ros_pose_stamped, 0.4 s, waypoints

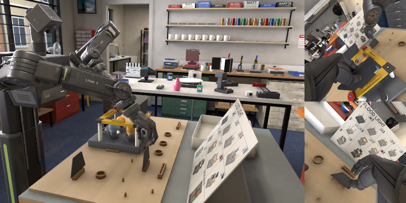R 659 -220 120, 0 0 -100, 100 0 0, 19, tips 13 23 105, 20 55 105, 6 55 105, -8 34 56, -18 33 50. L 426 -31 228, 3 -7 -100, -100 7 -3, 0, tips 13 -32 104, 20 -44 105, 4 -43 105, -9 -36 47, -18 -35 43. Base. Camera 860 -964 476, -23 94 -26, 97 25 3
right_pose: {position: {x: 0.6589, y: -0.2204, z: 0.1203}, orientation: {x: -0.707, y: -0.707, z: 0.000, w: 0.000}}
right_gripper: {position: 0.0193}
right_thumb: {thumb_x: 0.0128, thumb_y: 0.0231, thumb_z: 0.1046}
right_index: {index_x: 0.0201, index_y: 0.0553, index_z: 0.1049}
right_middle: {middle_x: 0.0058, middle_y: 0.0548, middle_z: 0.1053}
right_ring: {ring_x: -0.0084, ring_y: 0.0335, ring_z: 0.0557}
right_little: {little_x: -0.0180, little_y: 0.0330, little_z: 0.0498}
left_pose: {position: {x: 0.4258, y: -0.0305, z: 0.2282}, orientation: {x: 0.680, y: -0.732, z: 0.034, w: 0.014}}
left_gripper: {position: 0.0000}
left_thumb: {thumb_x: 0.0128, thumb_y: -0.0321, thumb_z: 0.1039}
left_index: {index_x: 0.0201, index_y: -0.0443, index_z: 0.1053}
left_middle: {middle_x: 0.0044, middle_y: -0.0427, middle_z: 0.1053}
left_ring: {ring_x: -0.0087, ring_y: -0.0362, ring_z: 0.0466}
left_little: {little_x: -0.0184, little_y: -0.0348, little_z: 0.0426}
base: {forward: 0.0000, left: 0.0000, turn_left: 0.000}

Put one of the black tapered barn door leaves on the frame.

right_pose: {position: {x: 0.6589, y: -0.2205, z: 0.1204}, orientation: {x: -0.707, y: -0.707, z: 0.000, w: 0.000}}
right_gripper: {position: 0.0185}
right_thumb: {thumb_x: 0.0128, thumb_y: 0.0228, thumb_z: 0.1045}
right_ring: {ring_x: -0.0085, ring_y: 0.0334, ring_z: 0.0557}
right_little: {little_x: -0.0175, little_y: 0.0331, little_z: 0.0491}
left_pose: {position: {x: 0.4261, y: -0.0307, z: 0.2239}, orientation: {x: 0.660, y: -0.750, z: 0.044, w: -0.010}}
left_thumb: {thumb_x: 0.0128, thumb_y: -0.0391, thumb_z: 0.1019}
left_index: {index_x: 0.0191, index_y: -0.0413, index_z: 0.1043}
left_middle: {middle_x: 0.0044, middle_y: -0.0387, middle_z: 0.1033}
left_ring: {ring_x: -0.0088, ring_y: -0.0364, ring_z: 0.0463}
left_little: {little_x: -0.0177, little_y: -0.0339, little_z: 0.0435}
base: {forward: -0.0001, left: -0.0001, turn_left: -0.001}
